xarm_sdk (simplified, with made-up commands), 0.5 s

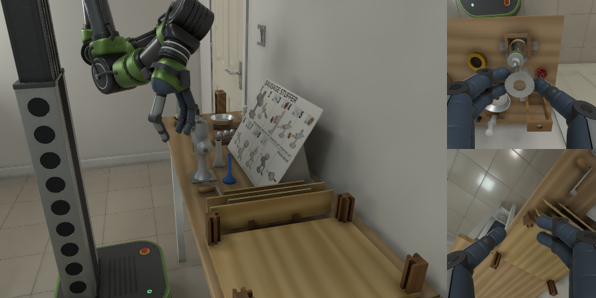R 241 -605 279, 0 0 -100, 77 63 0, 37, tips 0 -28 145, 12 26 147, -12 26 147. L 393 239 211, 0 -1 -100, 15 99 -1, 30, tips 0 23 145, 12 -24 147, -12 -25 146. Base. Camera 148 -1327 545, 25 88 -40, 96 -27 -1
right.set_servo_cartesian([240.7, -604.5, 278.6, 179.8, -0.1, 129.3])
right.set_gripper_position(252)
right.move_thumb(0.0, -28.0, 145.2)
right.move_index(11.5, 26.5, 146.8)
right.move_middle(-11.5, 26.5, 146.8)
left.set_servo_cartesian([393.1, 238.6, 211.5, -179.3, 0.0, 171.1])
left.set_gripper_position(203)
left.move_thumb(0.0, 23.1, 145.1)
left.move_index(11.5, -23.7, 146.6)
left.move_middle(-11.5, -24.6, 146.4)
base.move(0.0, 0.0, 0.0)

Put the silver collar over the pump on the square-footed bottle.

right.set_servo_cartesian([240.8, -604.1, 278.7, 179.8, -0.1, 129.3])
right.set_gripper_position(254)
right.move_thumb(0.0, -27.6, 145.5)
right.move_index(11.5, 27.2, 146.8)
right.move_middle(-11.5, 27.2, 146.8)
left.set_servo_cartesian([419.4, 202.3, 211.5, -179.0, 0.2, 166.0])
left.set_gripper_position(102)
left.move_thumb(0.0, 11.5, 141.8)
left.move_index(11.5, -12.2, 143.6)
left.move_middle(-11.5, -14.8, 143.6)
base.move(-5.6, -0.1, 4.3)
